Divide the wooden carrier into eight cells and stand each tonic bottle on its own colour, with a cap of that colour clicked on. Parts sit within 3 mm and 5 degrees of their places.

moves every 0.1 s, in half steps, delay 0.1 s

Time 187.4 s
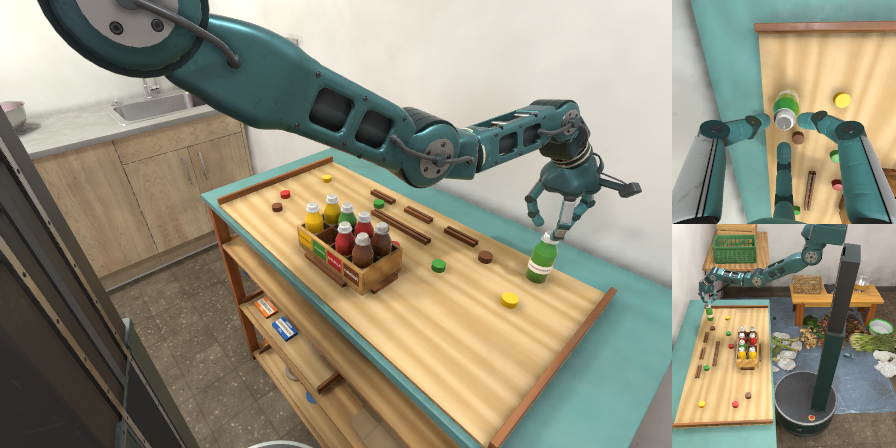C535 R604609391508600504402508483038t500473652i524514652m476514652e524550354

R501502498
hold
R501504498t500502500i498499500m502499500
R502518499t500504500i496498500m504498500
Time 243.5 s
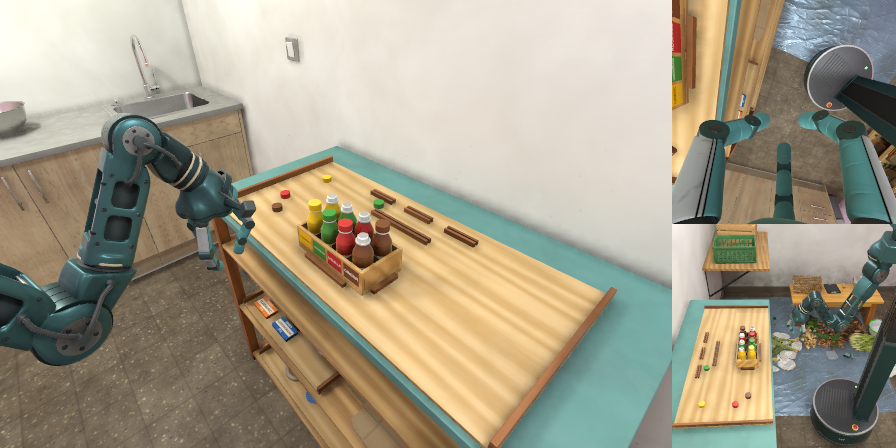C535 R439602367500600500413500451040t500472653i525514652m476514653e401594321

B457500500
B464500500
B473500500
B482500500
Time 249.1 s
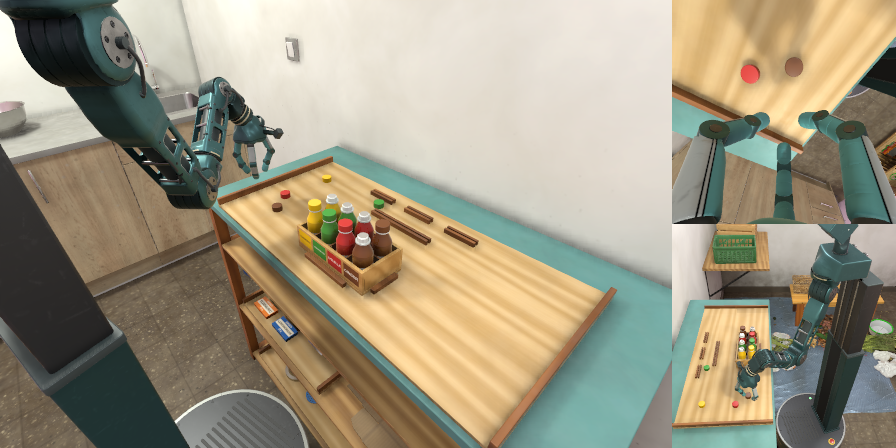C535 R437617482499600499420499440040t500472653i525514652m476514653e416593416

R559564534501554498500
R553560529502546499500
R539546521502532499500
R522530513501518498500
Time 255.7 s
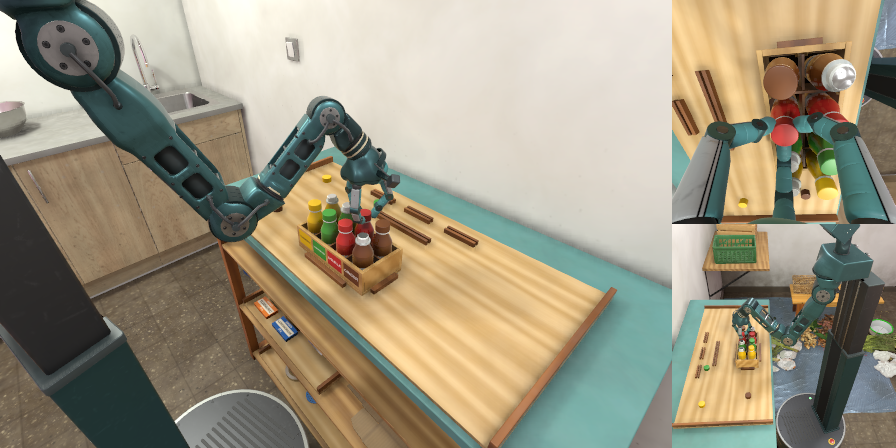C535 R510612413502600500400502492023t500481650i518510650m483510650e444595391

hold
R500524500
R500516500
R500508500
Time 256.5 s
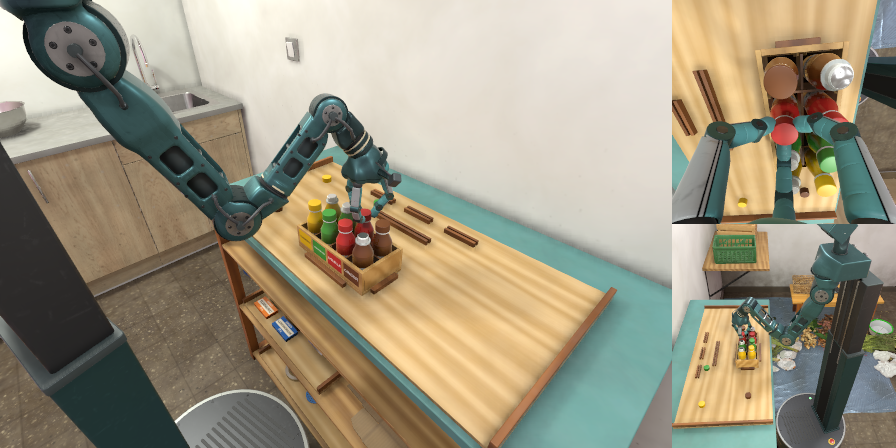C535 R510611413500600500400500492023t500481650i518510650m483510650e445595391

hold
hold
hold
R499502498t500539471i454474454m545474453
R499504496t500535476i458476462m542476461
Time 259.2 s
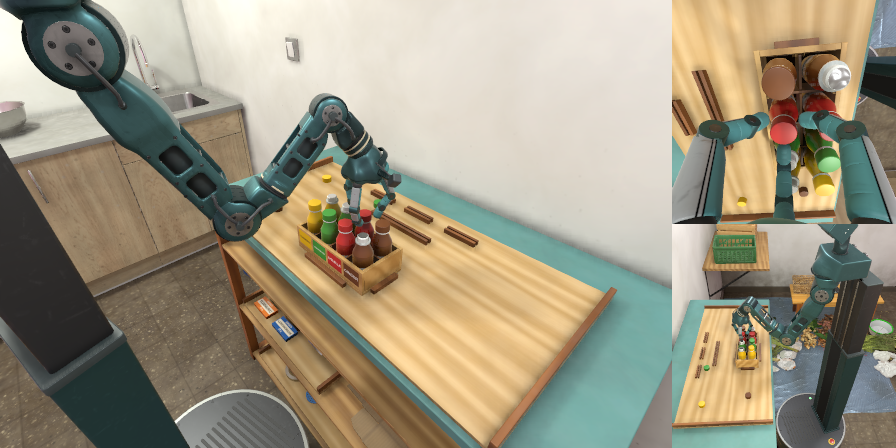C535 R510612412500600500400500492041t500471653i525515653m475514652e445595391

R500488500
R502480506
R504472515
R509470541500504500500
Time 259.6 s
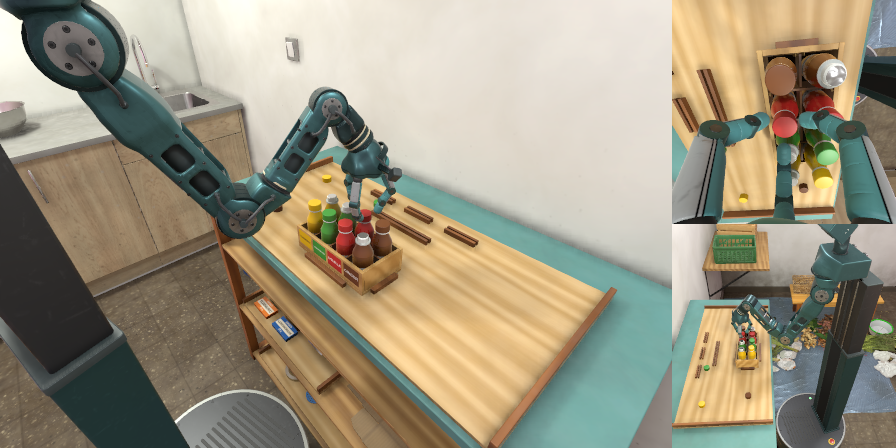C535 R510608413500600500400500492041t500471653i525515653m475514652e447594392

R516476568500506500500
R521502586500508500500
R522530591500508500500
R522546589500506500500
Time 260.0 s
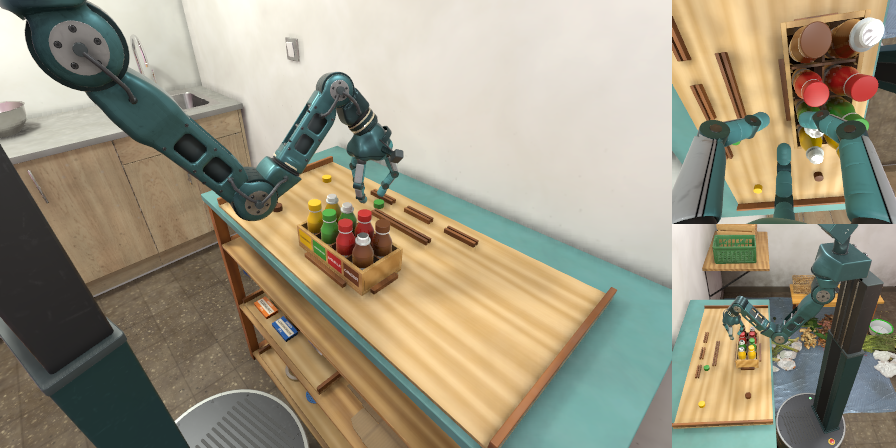C535 R514606428500600500400500497041t500471653i525515653m475514652e452589400

R521552587500508500500
R521556587501508498500
R523556587501508498500
R523556587501508498500
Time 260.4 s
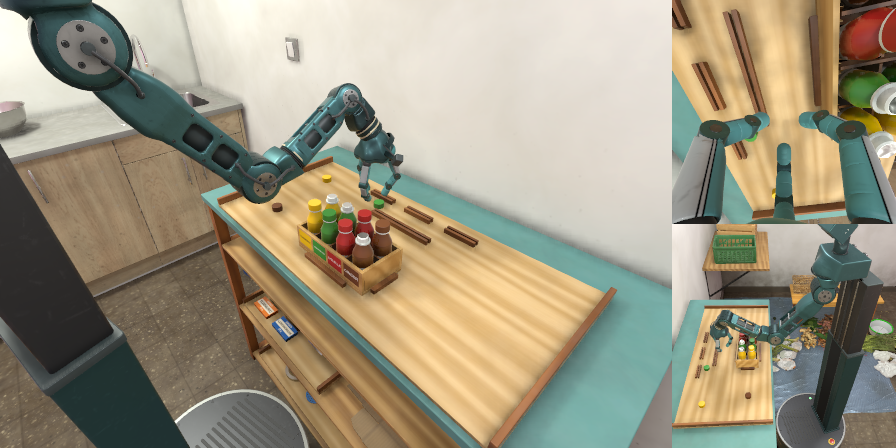C535 R519618447499600499400499503041t500471653i525515653m475514652e453585409

R521556586502506499500
R519554580502506499500
R519550571501506498500
R514542552501504498500
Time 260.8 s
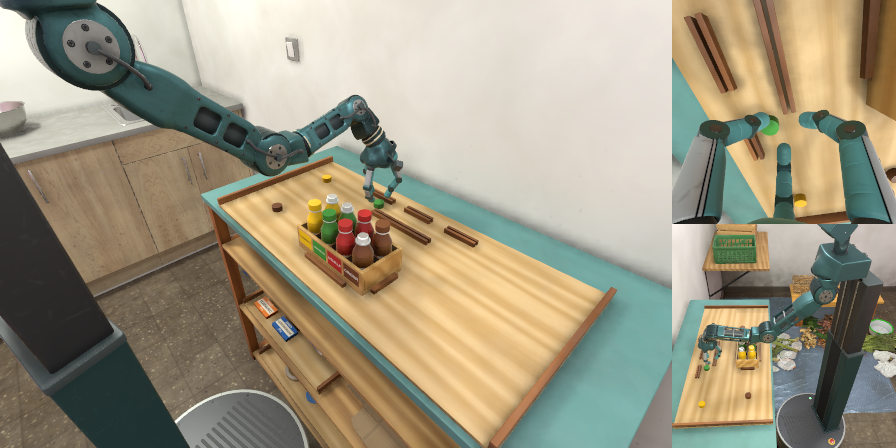C535 R523630465499600499400499508041t500471653i525515653m475514652e458576420

R509532533502504499500
R505518517
R502506506
hold
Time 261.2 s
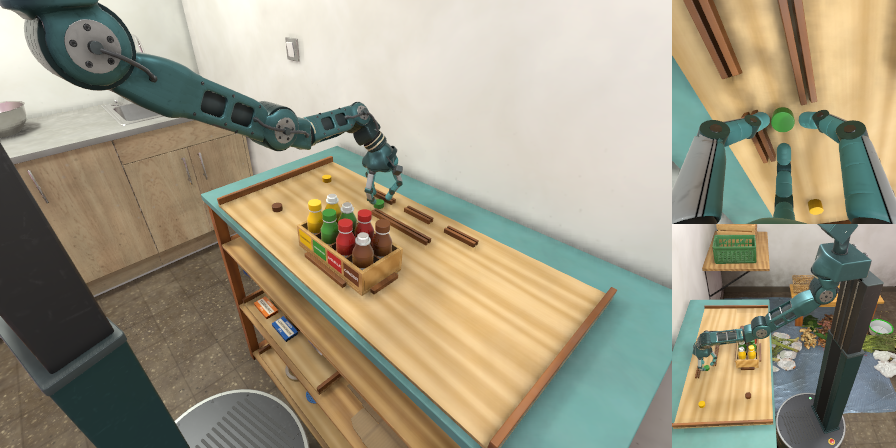C535 R525635472499600500400499510041t500471653i525515653m475514652e462565428

hold
R502500499501510496500
R501500498502518491500
R499500498501522489500
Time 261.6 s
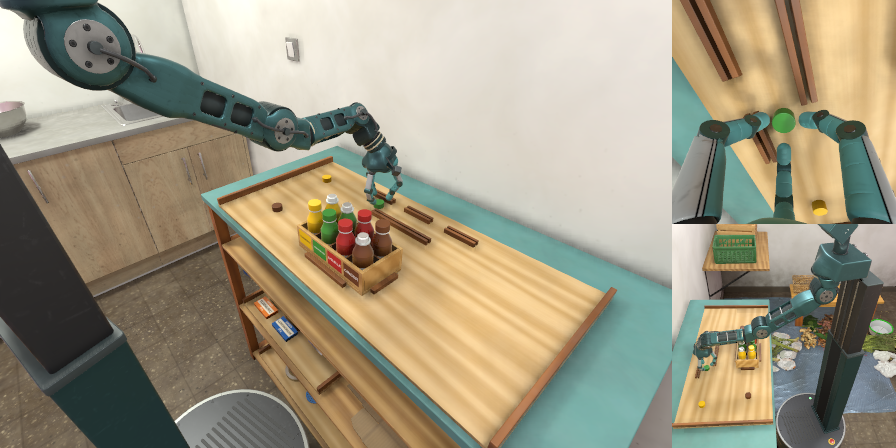C535 R525635472502600500401502515041t500471653i525515653m475514652e462565428

R499500498500522492500
R500498500500514494500
hold
hold
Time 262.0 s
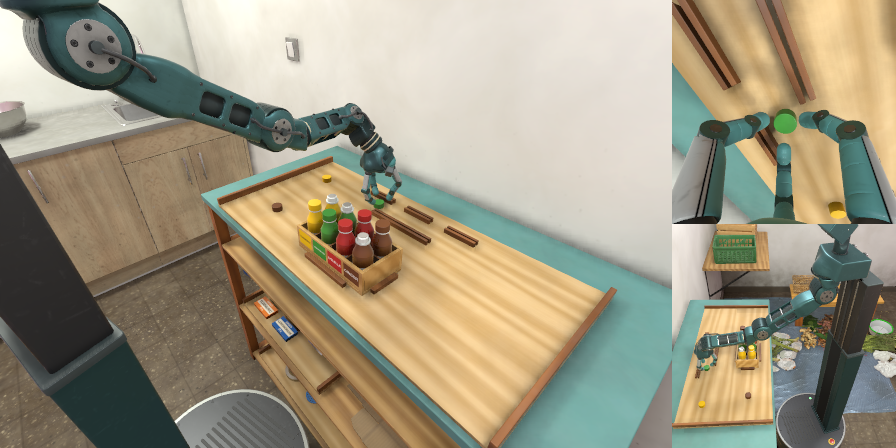C535 R525635472508600500404507527041t500471653i525515653m475514652e460566429

hold
R500516500t500506500i495497500m503498501
R500530500499500502500
R500526500t500506500i495497500m504498501
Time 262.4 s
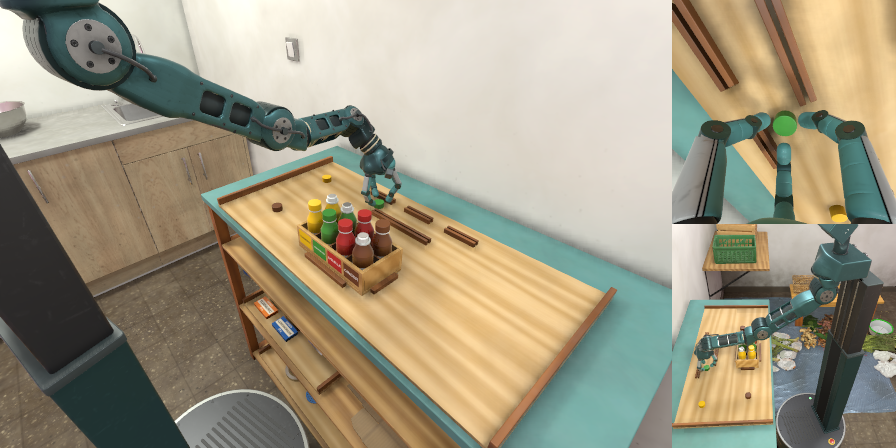C535 R525638472507600500404507527037t500474653i523513653m476514652e460565429

R502514499t500506500i495497500m505497500
R500506500t500506500i495497500m505497500
Rt500501499i499499499m502499499
Rt500507497i491495496m509495496
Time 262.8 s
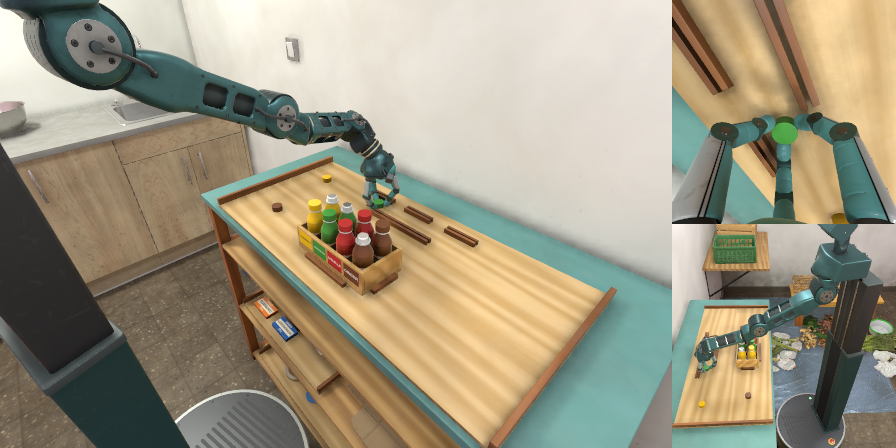C535 R525640472507600500404507527028t500479654i519511653m479512654e462560431

Rt500513493i484491491m517490491
Rt500517492i479488488m522488488
hold
hold
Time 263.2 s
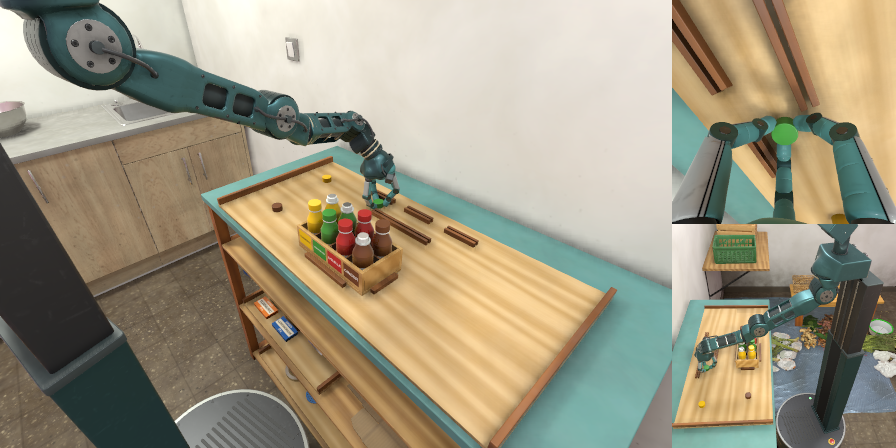C535 R525640472507600500404507527026t500481652i518511652m481511652e462560431

R499498498
R498486494500498500500
R494472487
R487462475500494500500
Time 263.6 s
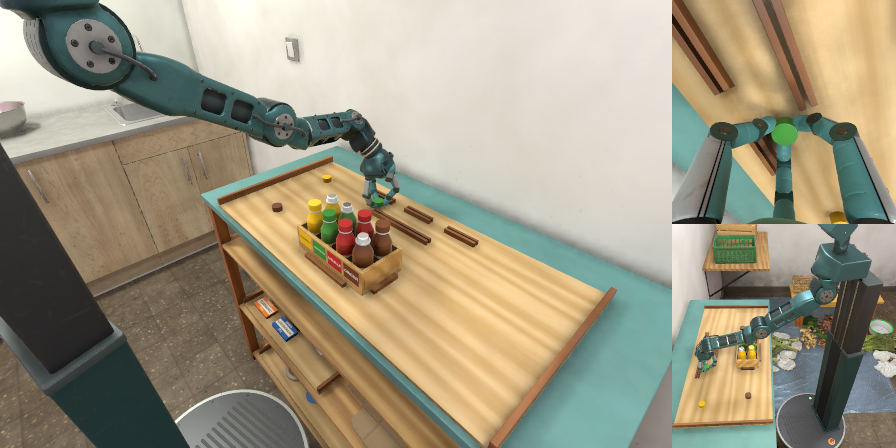C535 R525637470507600500404507526025t500481652i518511652m481511652e459567428

R482458463500492500500
R478456458500492500500
R474448449501490502500
R468442434501486502500
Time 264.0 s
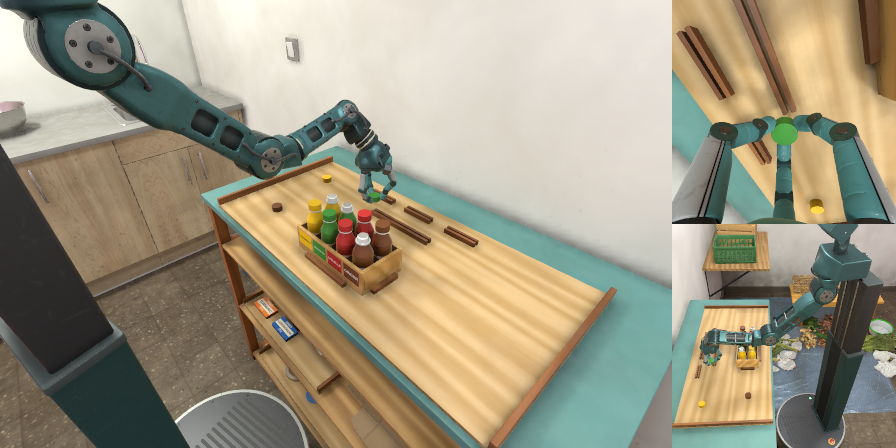C535 R520627461507600500402506519025t500481652i518511652m481511652e453580418

R463436425500484500500
R462434421500484500500
R460432420501482502500
R460432420499482502500
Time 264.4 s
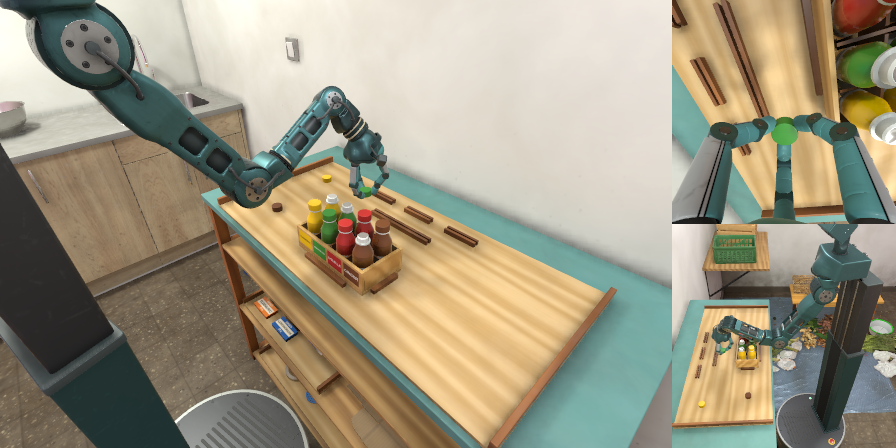C535 R512615446507600502401506509025t500481652i518511652m481511652e448588409

R459442418498484501500
R459460416498484501500
R466480428499484502500
R476496450499488502500
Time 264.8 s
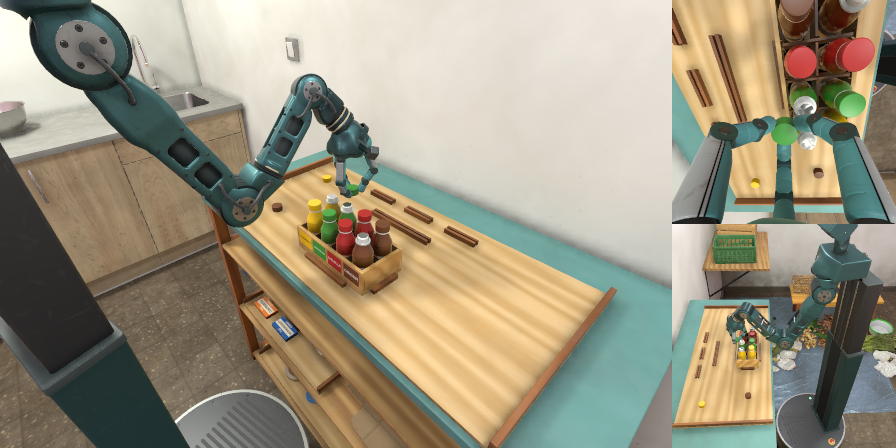C535 R502604427506600502400506494025t500481652i518511652m481511652e443594398

R488502472
R497502490
R500502500
hold
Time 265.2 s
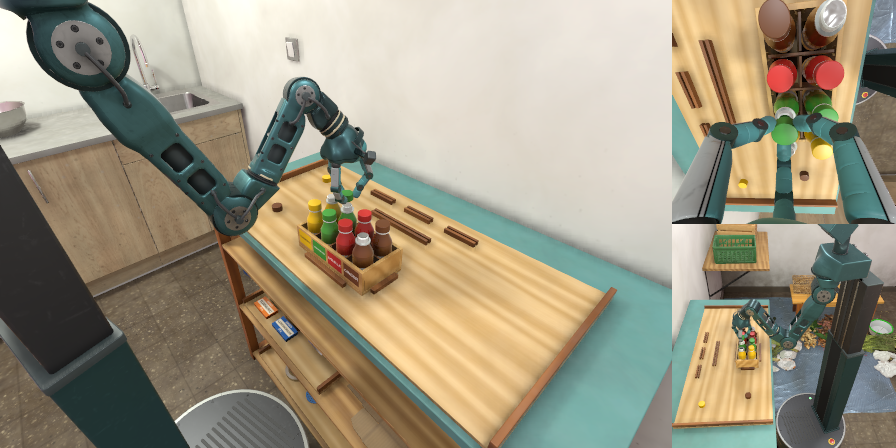C535 R501605423505600502400506492025t500481652i518511652m481511652e441595396

hold
R502506499502500501500t500528483i466481474m535480473
R503518497t500540469i454474452m547473451
R503526497502500501500t500542466i452473447m549472446
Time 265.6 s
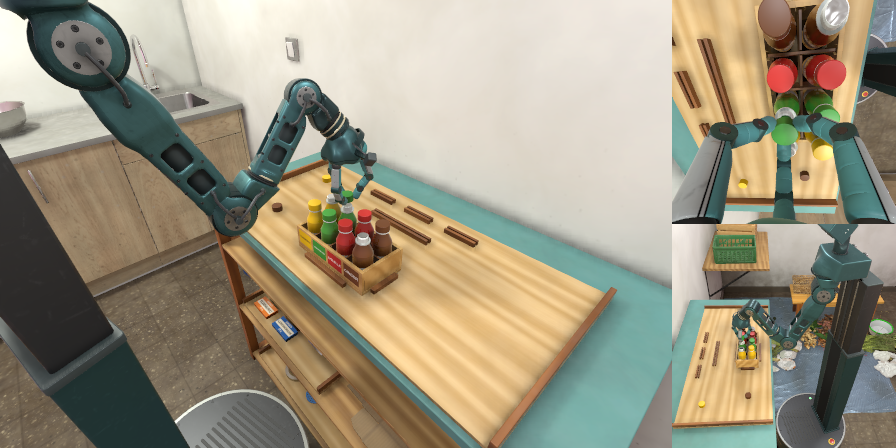C535 R501606423505600503400505492024t500481652i518510652m481511652e441596395

R500528500m548473447
R500526500m548473447
R500526500499500502500t500540468m548473447
R500526500497500505500
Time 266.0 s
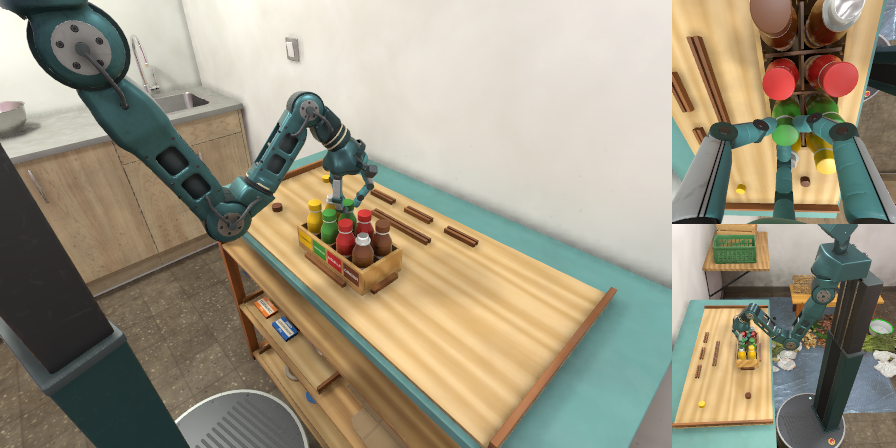C535 R501612423504600503400504492023t500482651i518510651m481511651e438597393

R500530500495500505500
R501532502495500505500
R501530502496500507500t500541468i453473450m548472449
R502530501496500507500
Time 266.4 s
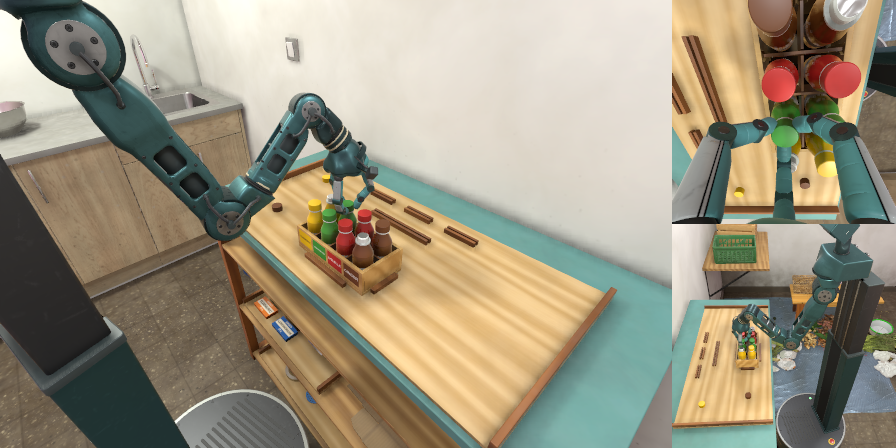C535 R501612423503600502400503492023t500482650i517510650m482511650e439597394

hold
R500526500
R500518500
R500512500
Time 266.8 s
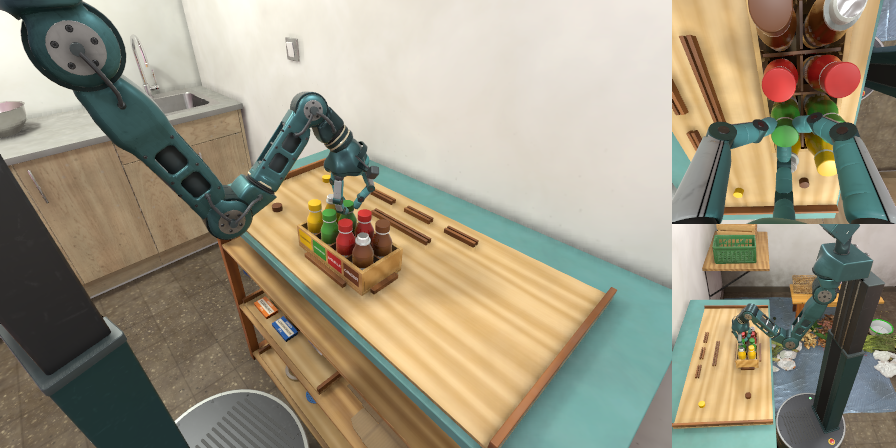C535 R501612423501600501400501492023t500482650i517510650m482511651e440596394

R500502500
R500496500
R500488500
R500486500
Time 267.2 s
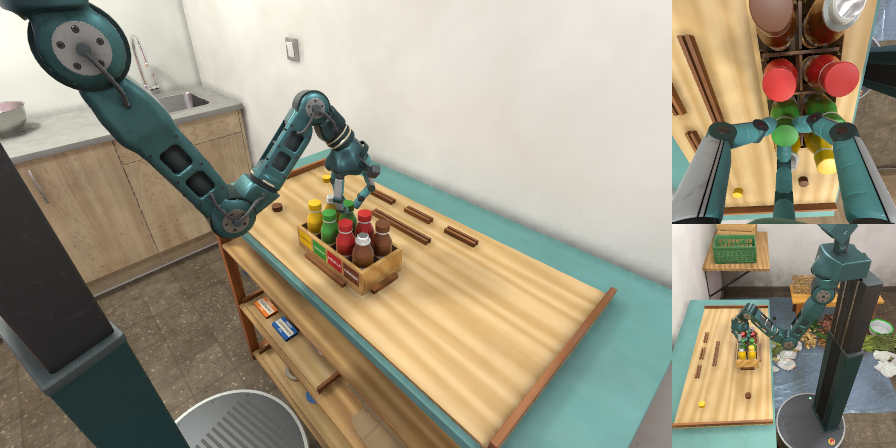C535 R501612423500600500400500492023t500482650i517510651m481511651e440596394

hold
hold
R500498500
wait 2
R500502500t500539470i454473452m547473452
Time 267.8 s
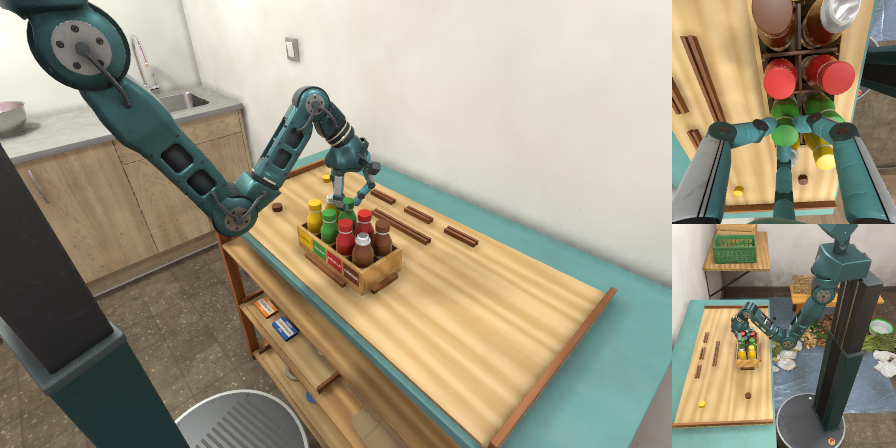C535 R501610423500600500400500492023t500482650i517510651m481511651e441596395

R499506498t500535476i457475461m543475461
R499510498502500499500t500531481i462478469m539478469
R500510500t500526486i467481476m534481476
R500506500t500520490i473484483m527484483
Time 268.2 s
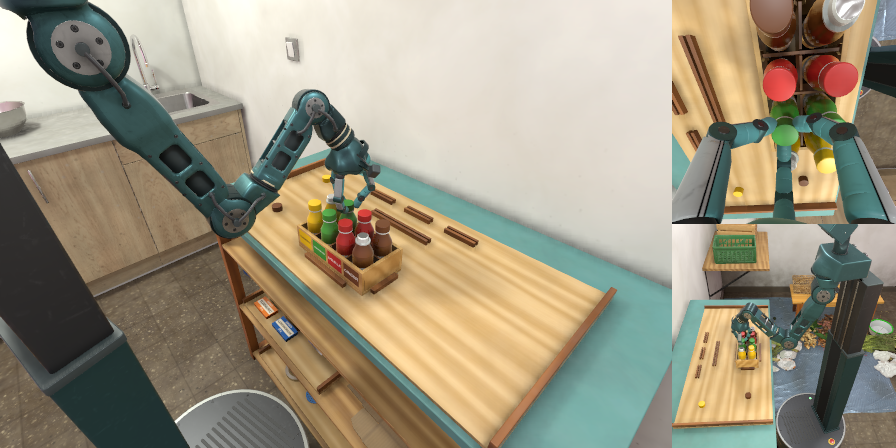C535 R501612423500600501400500492024t500482651i518510651m481511651e440596394

Rt500515494i480488489m520488489
Rt500511496i486492493m515491493
Rt500507497i490494495m511494495
Rt500504499i494497498m506496498
R500504500t500502499i497498499m502499499
Rt500500499i499500500m501500500
R500504500t500499500i501500500m500500499
Rt500498500m499500500
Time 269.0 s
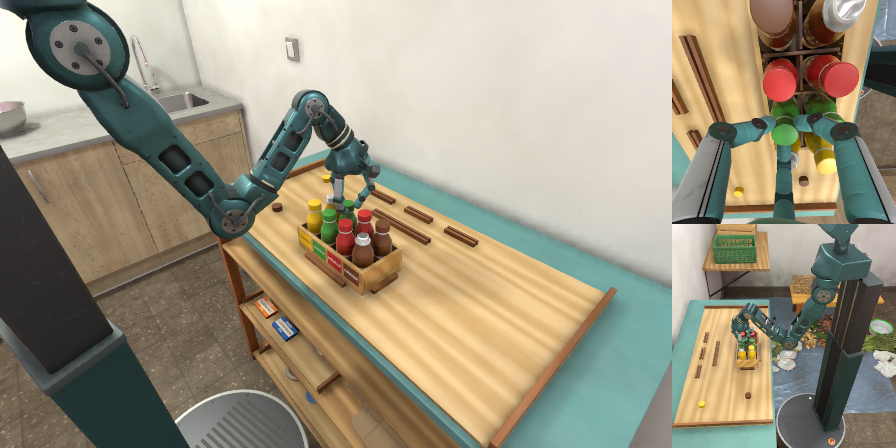C535 R501612423500600501400500492028t500480652i519511652m479512652e440596394

Rt500498500i502501500m498501500
Rt500494500i504502500m496502500
Rt500494500i505503500m495503500
Rm497502500
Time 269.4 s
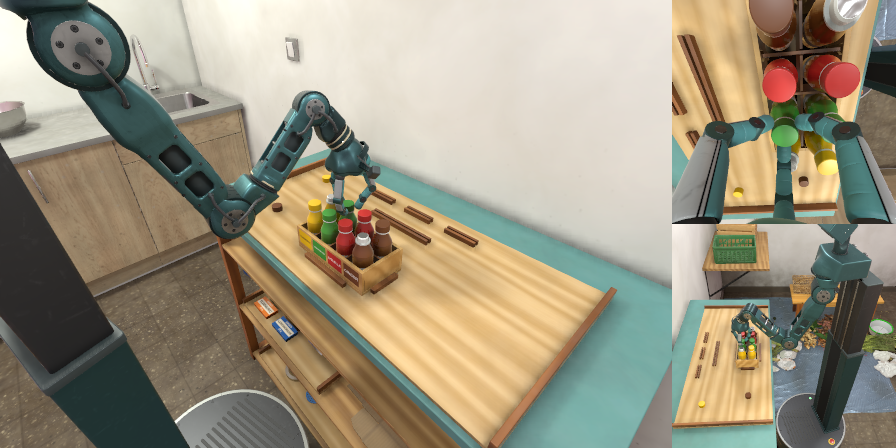C535 R501612423500600501400500492035t500475652i522513652m477513652e440596394

Ri502501500m499501500
hold
R500498500
R500496500
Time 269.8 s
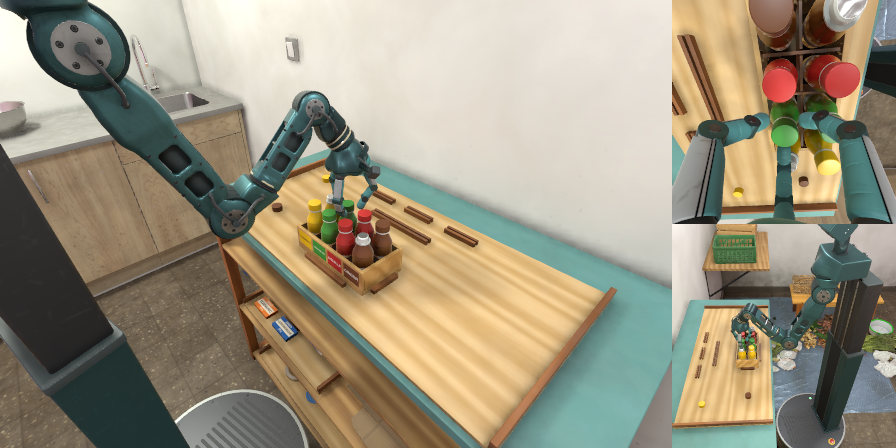C535 R501612423500600501400500492041t500472652i525514652m475515652e440596394

hold
R500496500
R500492500
R501488502
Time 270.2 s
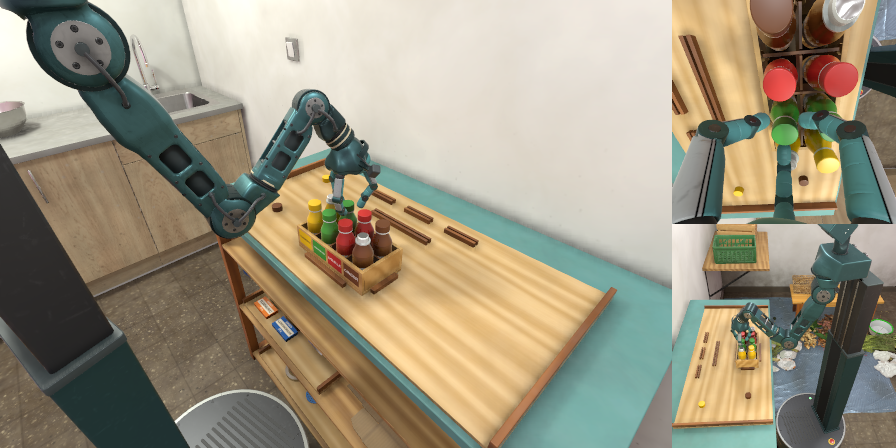C535 R501611423500600501400500492041t500472652i525514652m475515652e441596394

R500478506500498500500
R496470518500496500500
R490470546500488500500
R485476576499482498500
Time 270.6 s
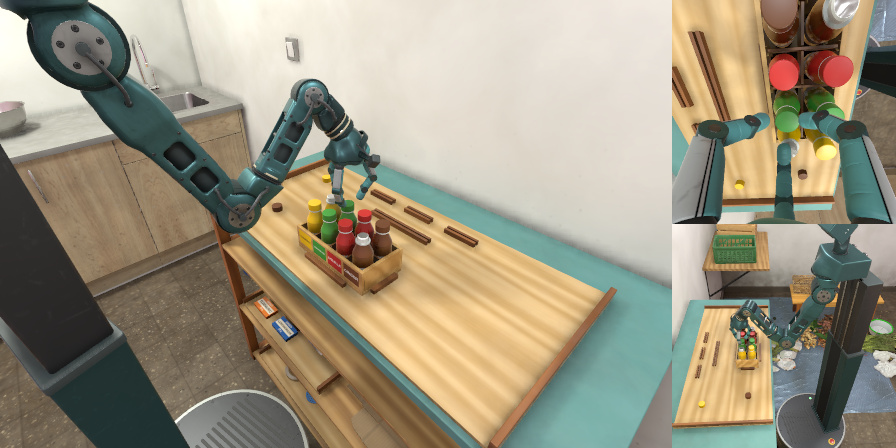C535 R501606426500600501401500489041t500472652i525514652m475515652e443595397

R483494598499478498500
R481512607501474498500
R480526605501474498500
R482536602502474499500
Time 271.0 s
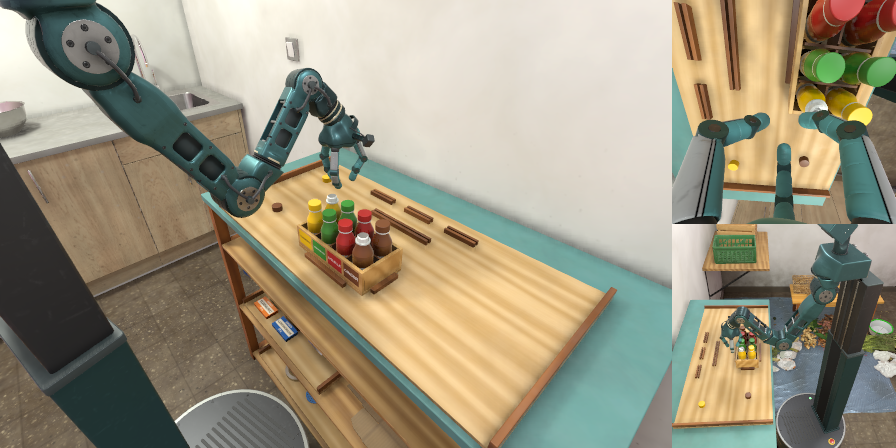C535 R496607450502600501405502470041t500472652i525514652m475515652e442591408

R484540602504476499500
R483542600504476499500
R482542602503476497500
R482542602503474497500
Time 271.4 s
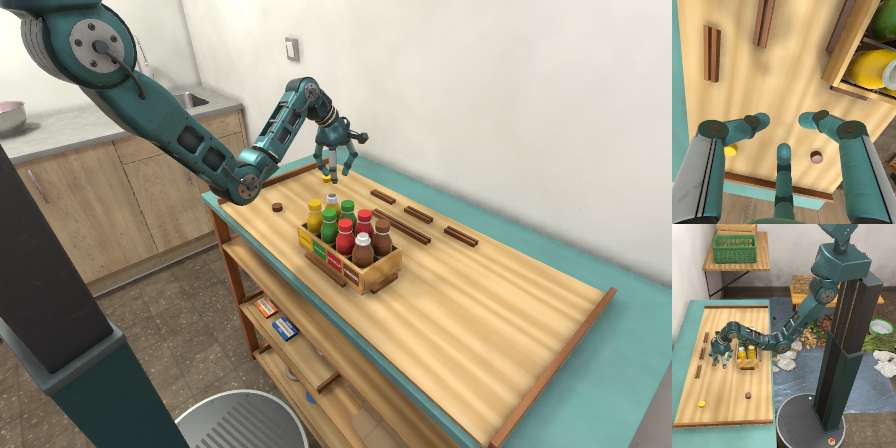C535 R493615469502600502411502454041t500472652i525514652m475515652e441589413

R482542602504474499500
R482542602504476499500
R482540602504476499500
R483540600506476498500
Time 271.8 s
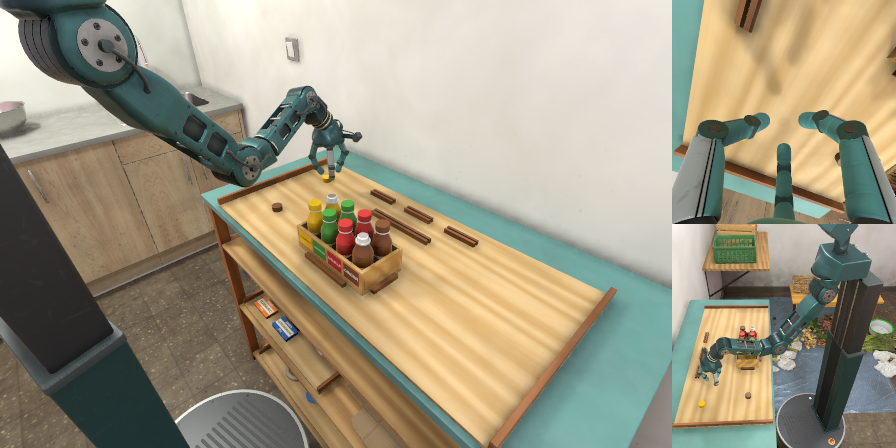C535 R489624492502600503421504438041t500472652i525514652m475515652e440584423

R486540595505478497500
R488540586503478497500
R490534565504484499500
R494528541504490499500
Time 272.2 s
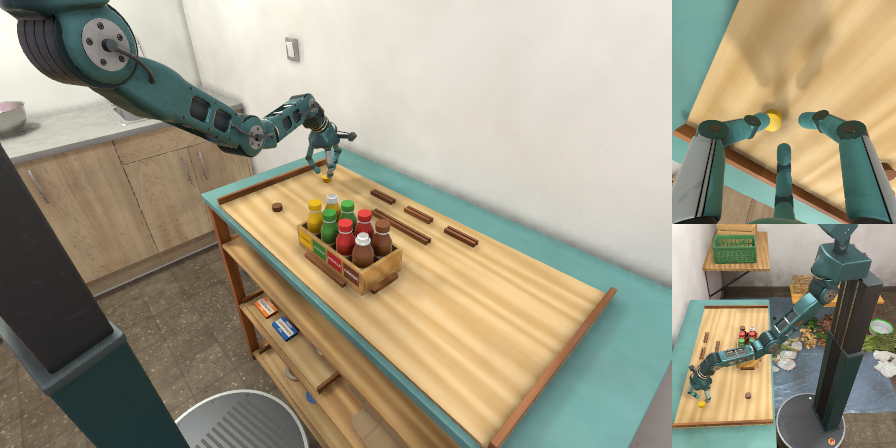C535 R485632512503600505433505426041t500472652i525514652m475515652e442572436

R499516519
R502504506
hold
hold
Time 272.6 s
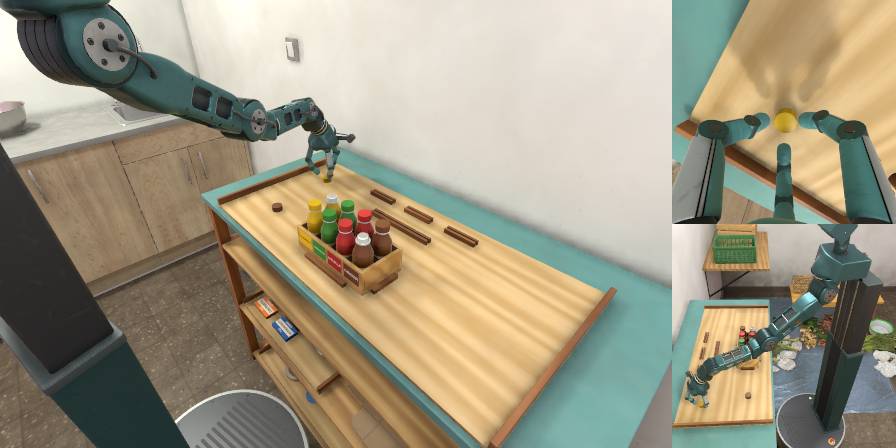C535 R485635516503600506435507424041t500472652i525514652m475515652e443565441

hold
R502518499i499499500m501499500
R502532499t500504500i496498500m504498500
R502526499
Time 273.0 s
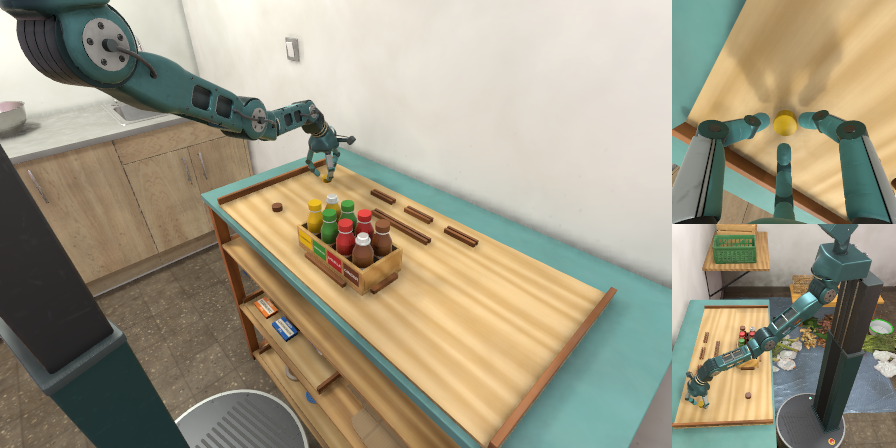C535 R485639515503600506435507424039t500473652i524514652m476514652e444563442

R500514500i496498500m504498500
R499506498500498500500t500504501i496498500m504498500
Ri496498500m504498500
Rt500504500i496498500m504498500
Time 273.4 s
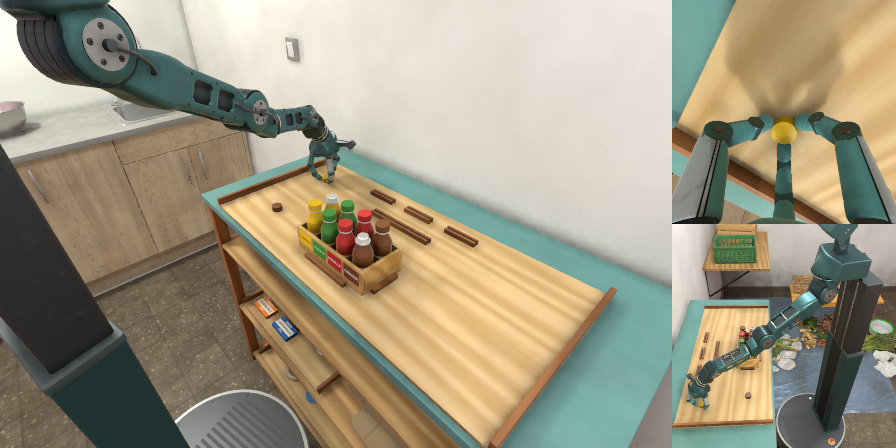C535 R485640515503600506436507424030t500477652i520512652m479512652e445561443

Rt500503498i497498498m504498498
Rt500509495i489494494m512493494
Rt500514493i482489490m519489490
Rt500515493i480489489m520489489
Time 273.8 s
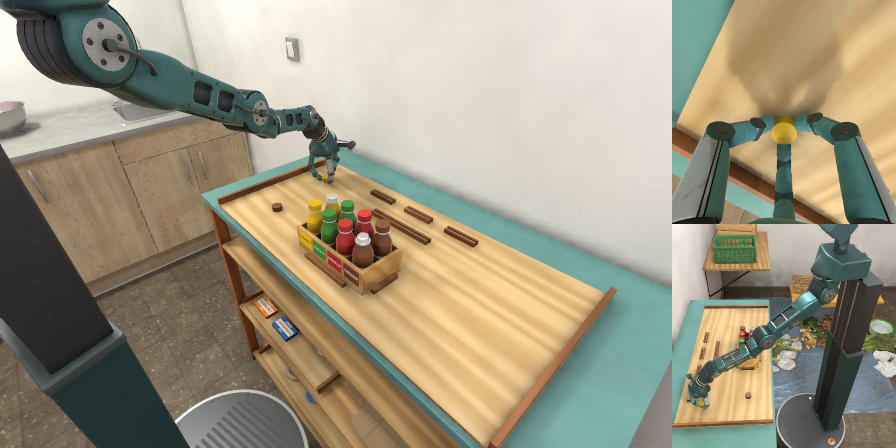C535 R485641515503600506436507424027t500479652i519511651m481511652e445561443

R500498500i481489490
R502488493500502500500
R503476481500506500500
R502470460500510500500
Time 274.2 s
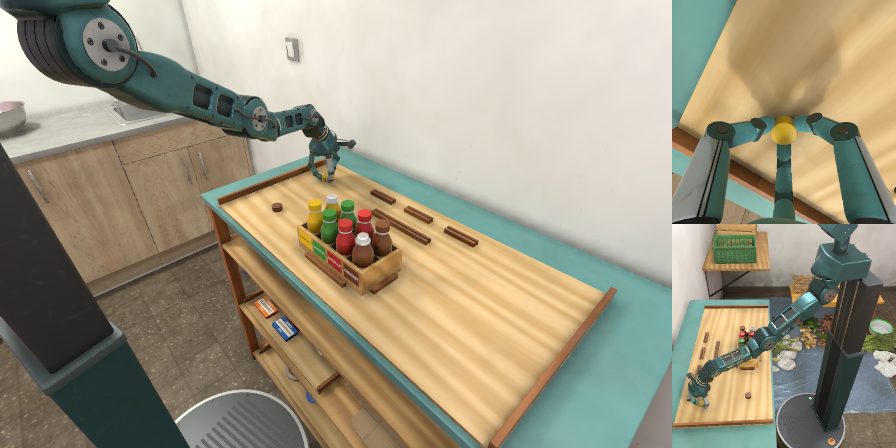C535 R485638514503600506434507425026t500479651i518510651m482511652e443567439

R504466445500512500500
R506464436500512500500
R507460419498516501500
R508456407498520501500
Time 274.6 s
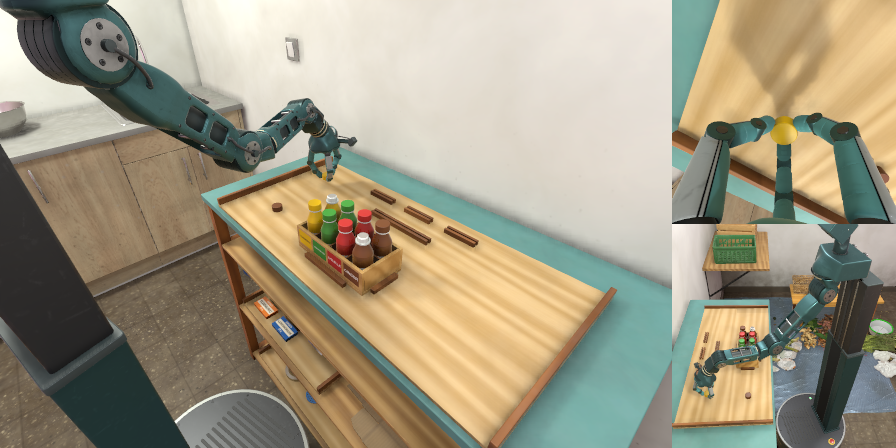C535 R486632502503600506428507431026t500479651i518510651m482511652e440578430

R509454402498522501500
R508452400498522501500
R508452400498522501500
R508454400498522501500
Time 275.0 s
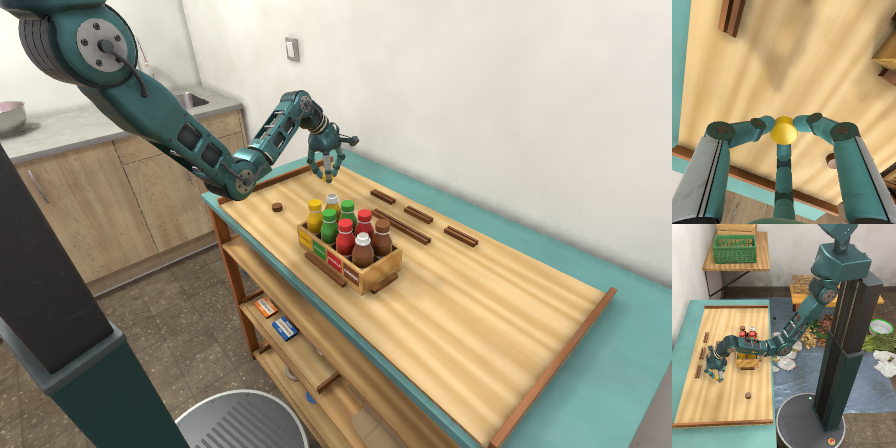C535 R488621480504600506418507443026t500479651i518510651m482511652e437588417

R510454400498522501500
R511454402498522501500
R511454402498522501500
R511456402498522501500
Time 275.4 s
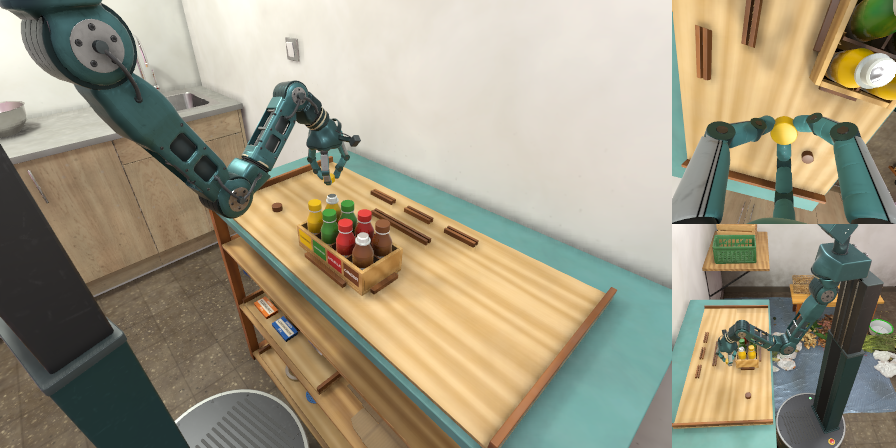C535 R489611458505600505410507458026t500479651i518510651m482511652e437593408

R511464402498522501500
R511476408499520502500
R508490430498514501500
R505500457498510501500
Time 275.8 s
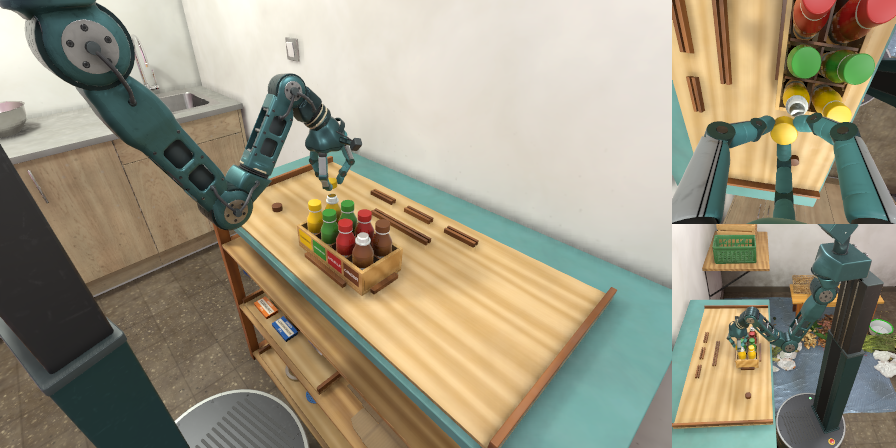C535 R491605436505600504404506473026t500479651i518510651m482511652e437596399

R503502481
hold
hold
R501502502
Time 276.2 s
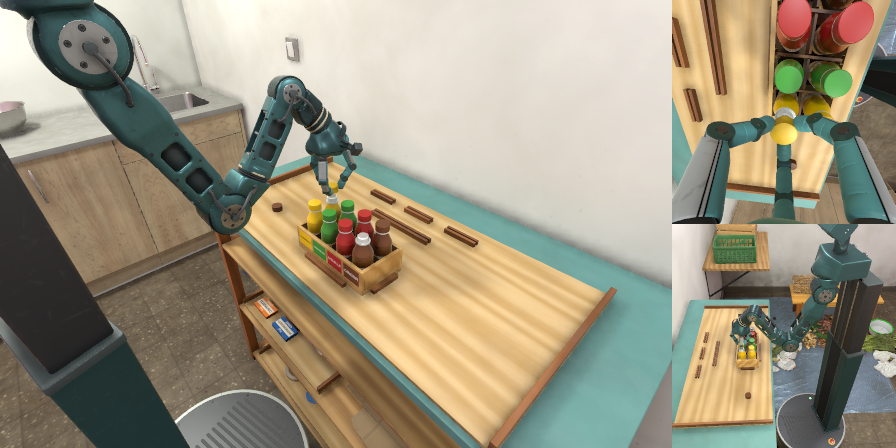C535 R492605434505600504403505475026t500479651i518510651m482511652e437596398

R501510502501500502500t500525486i469482478m532482477
R502522499501500504500t500538473i456475457m545475456
R502526499t500541468i453473449m547473448
R500526500
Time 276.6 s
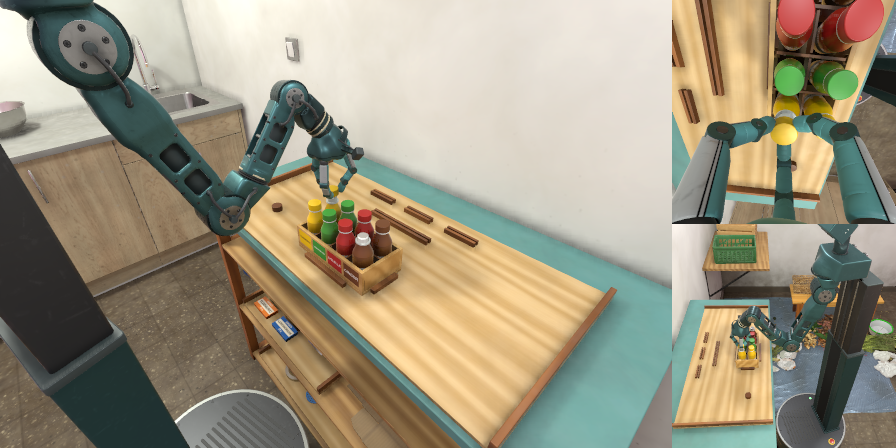C535 R492608434503600504403504475024t500480651i518510651m482510651e437597397

R500526500498500501500t500540469
R500526500
R500526500497500503500
R500532500493500506500
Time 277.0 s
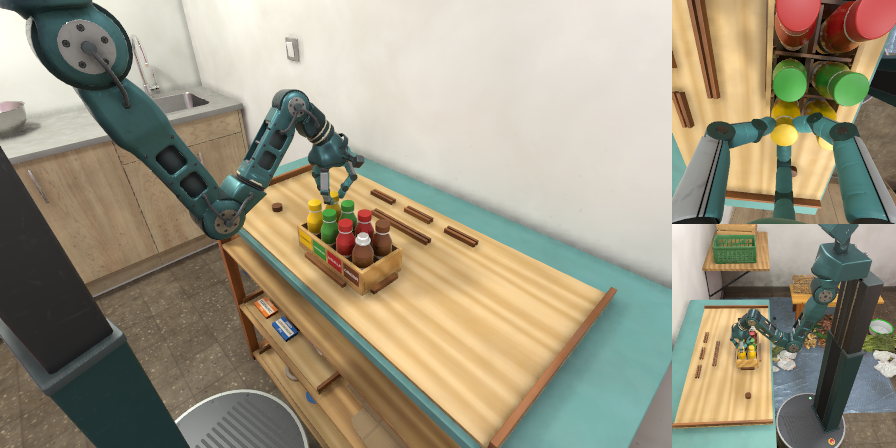C535 R492612434503600503403504475023t500481650i517510650m482510651e434598396

R501532502493500506500
hold
Ri454473451m546473451
R500528500
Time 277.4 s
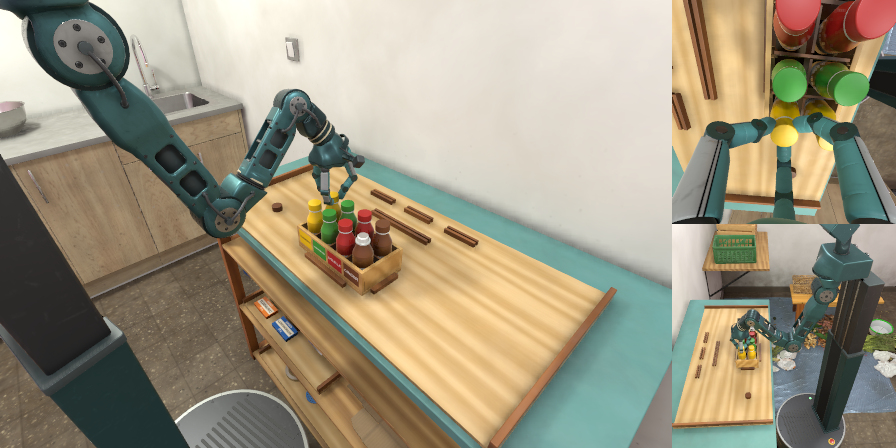C535 R492613434502600501403502475023t500481650i517510650m483510650e435597396

R500524500
R500516500
R500508500
R500500500497500503500
R500492500
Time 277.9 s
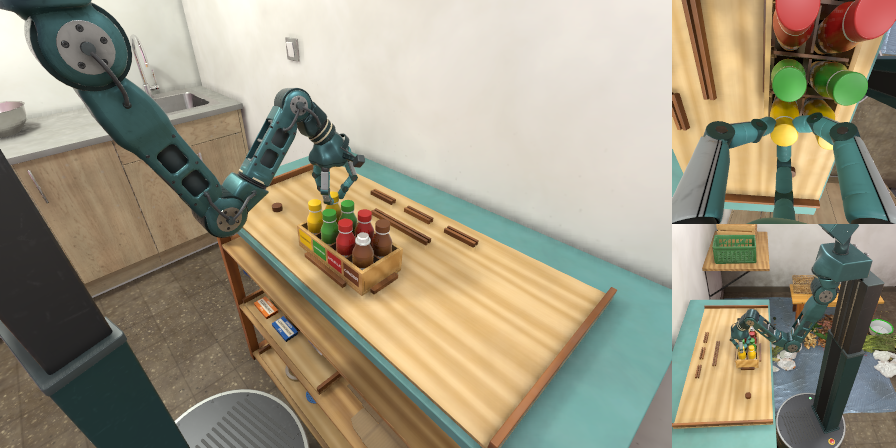C535 R492612434501600500403501475023t500481650i517510650m483510650e436597397

R500488500
R500488500
hold
hold
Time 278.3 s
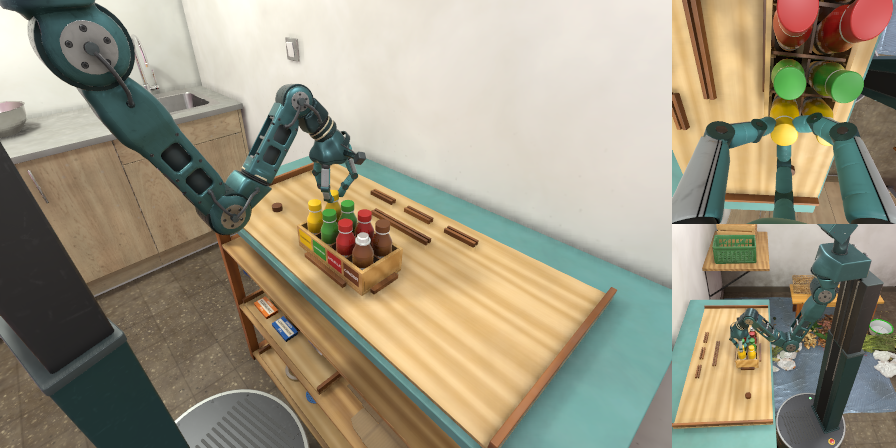C535 R492611434500600499403500475023t500481650i517510650m483510650e437596398

R500498500
hold
hold
R500502500t500536475i457475458m543475458
R500506500502500499500t500532480i461477466m539477466
